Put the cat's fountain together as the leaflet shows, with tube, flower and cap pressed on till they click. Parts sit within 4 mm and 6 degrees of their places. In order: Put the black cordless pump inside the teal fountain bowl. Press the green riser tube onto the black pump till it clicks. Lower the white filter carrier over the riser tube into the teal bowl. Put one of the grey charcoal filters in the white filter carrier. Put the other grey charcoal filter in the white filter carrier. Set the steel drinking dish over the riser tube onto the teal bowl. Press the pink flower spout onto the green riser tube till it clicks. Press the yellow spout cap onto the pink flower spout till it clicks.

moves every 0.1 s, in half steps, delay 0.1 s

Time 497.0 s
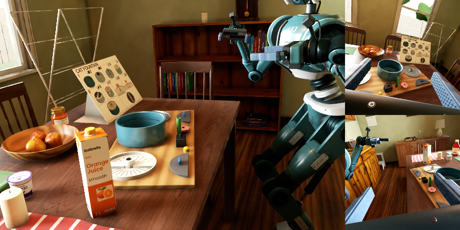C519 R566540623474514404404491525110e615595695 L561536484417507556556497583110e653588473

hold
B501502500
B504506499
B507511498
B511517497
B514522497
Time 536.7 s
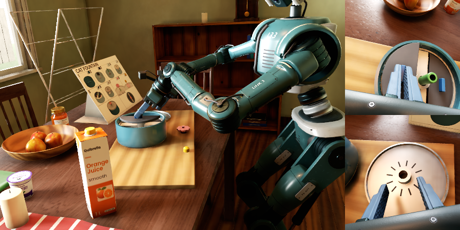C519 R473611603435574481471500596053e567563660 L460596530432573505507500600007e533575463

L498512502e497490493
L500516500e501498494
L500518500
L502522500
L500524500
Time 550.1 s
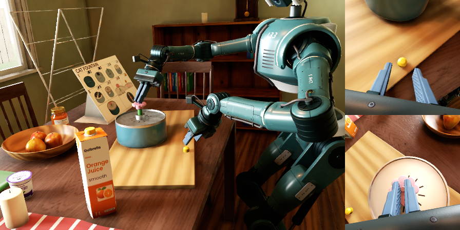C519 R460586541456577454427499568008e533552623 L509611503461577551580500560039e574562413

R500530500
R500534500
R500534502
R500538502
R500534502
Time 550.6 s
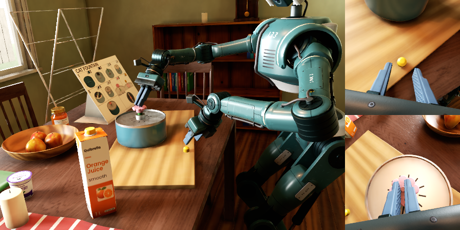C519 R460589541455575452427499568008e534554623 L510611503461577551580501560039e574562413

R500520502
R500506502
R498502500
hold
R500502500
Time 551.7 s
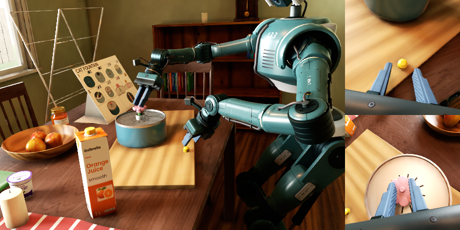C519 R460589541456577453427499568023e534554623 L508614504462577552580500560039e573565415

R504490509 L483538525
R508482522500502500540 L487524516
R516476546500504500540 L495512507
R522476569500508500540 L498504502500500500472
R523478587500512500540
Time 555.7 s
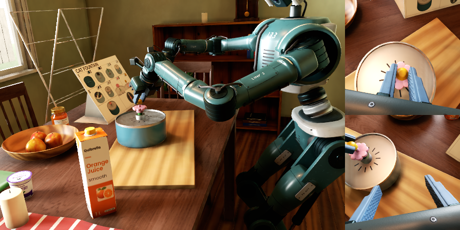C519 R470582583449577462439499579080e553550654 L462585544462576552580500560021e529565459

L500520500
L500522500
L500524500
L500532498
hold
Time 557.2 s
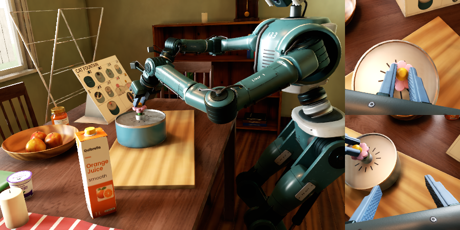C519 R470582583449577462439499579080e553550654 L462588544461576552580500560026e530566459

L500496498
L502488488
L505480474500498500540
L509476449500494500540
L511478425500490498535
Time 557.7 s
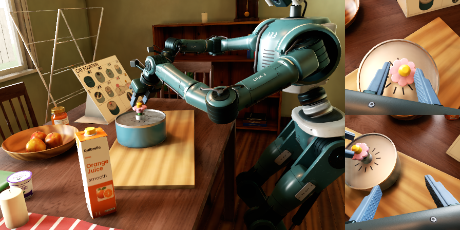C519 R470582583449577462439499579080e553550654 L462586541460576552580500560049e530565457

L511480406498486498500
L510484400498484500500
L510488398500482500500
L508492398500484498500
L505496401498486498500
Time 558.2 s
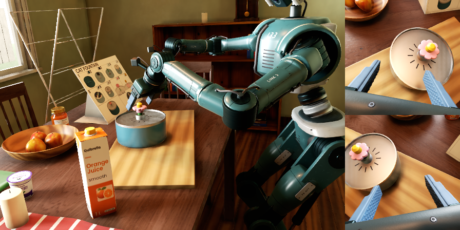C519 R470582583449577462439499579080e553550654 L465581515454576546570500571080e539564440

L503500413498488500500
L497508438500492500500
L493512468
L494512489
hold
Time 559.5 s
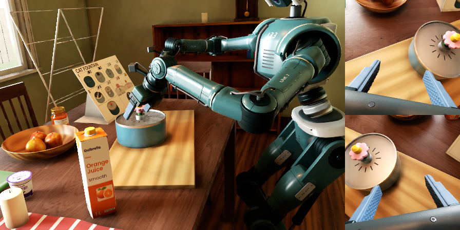C519 R470582583449577462439499579080e553550654 L465583499451577542565500576080e547562430

done
